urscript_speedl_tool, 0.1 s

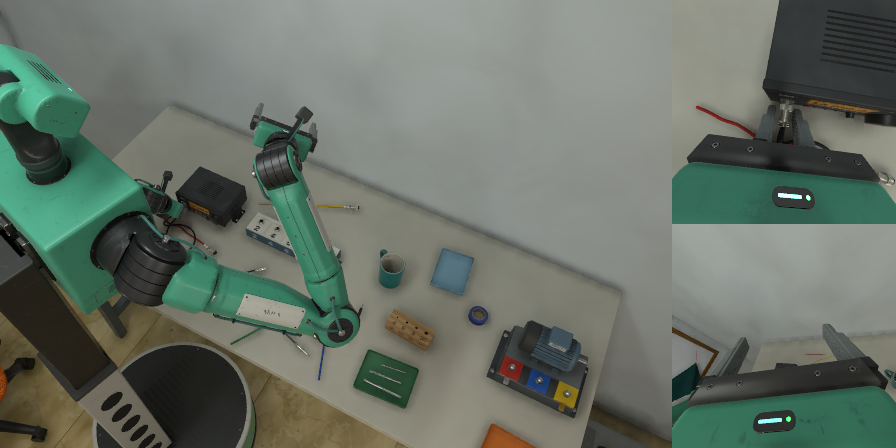R -90 870 917, 1 31 95, 93 34 -12, 110. L -500 1542 1186, 18 84 51, 89 9 -46, 25. Base. Camera 2388, 2 81 59, 100 -2 0

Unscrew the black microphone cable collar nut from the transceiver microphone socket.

speedl(in_tool([0.000, 0.003, -0.002, 0.00, 0.00, 0.00]), a=5) # right
rq_move(0) # right
speedl(in_tool([-0.001, -0.002, -0.003, 1.59, 0.01, 1.00]), a=5) # left
rq_move(198) # left
set_base([0.000, 0.000, 0.00])
